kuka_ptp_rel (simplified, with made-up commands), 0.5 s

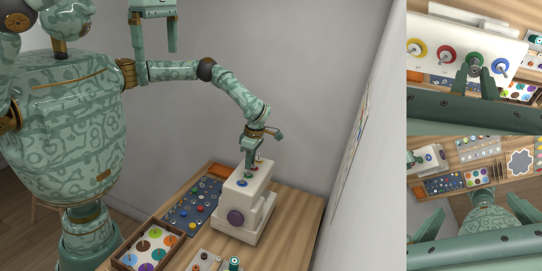R joints 149 -1 -104 57 -90 137 -172, 382 11 712, 6 0 -100, 0 -100 0, 110. L joints 99 44 -111 76 124 -88 56, 541 326 282, 0 0 -100, 1 -100 0, 22. Torso joints 429. Base. Camera 801 -520 847, -42 78 -46, 87 50 4

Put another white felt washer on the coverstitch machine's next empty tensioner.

L: PTP_REL {A1 -0.97, A2 -0.23, A3 0.08, A4 -0.47, A5 -0.72, A6 0.90, A7 -0.46}
L: GRIP(18.2)
